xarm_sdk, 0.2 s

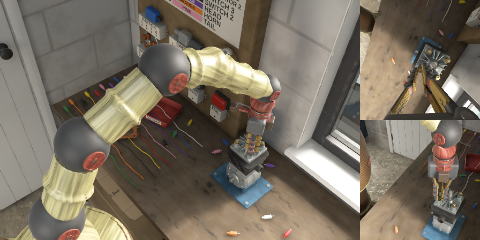R 567 -380 259, 1 0 -100, 100 -4 1, 12. Base. Camera -320 -410 1306, 65 21 -73, 32 -95 2
arm.set_servo_cartesian([567.0, -379.5, 258.8, 179.4, -0.1, 87.5])
arm.set_gripper_position(78)
base.move(0.0, 0.0, 0.0)

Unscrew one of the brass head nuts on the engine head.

arm.set_servo_cartesian([566.3, -379.3, 259.7, 179.5, 0.3, 116.5])
arm.set_gripper_position(47)
base.move(0.1, 0.0, 0.0)
